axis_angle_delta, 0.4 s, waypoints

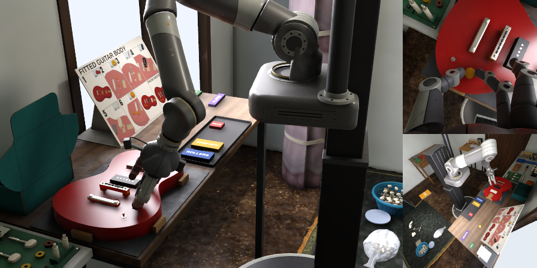R 418 339 77, 46 10 -88, 22 -97 1, 21, tips 0 -23 175, 30 95 176, 0 21 178, -30 96 176. Base. Camera -62 1448 855, 24 -86 -45, -97 -25 -3

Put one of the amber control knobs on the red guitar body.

position: 0.0 0.0 0.0; rotation: 0.99 -0.03 0.15 0.2; gripper: 2.8; thumb: 0.0 -0.4 0.0; index: 0.0 0.1 0.0; middle: 0.0 0.3 0.0; ring: 0.0 0.0 0.0
base: 0.0 0.0 0.0
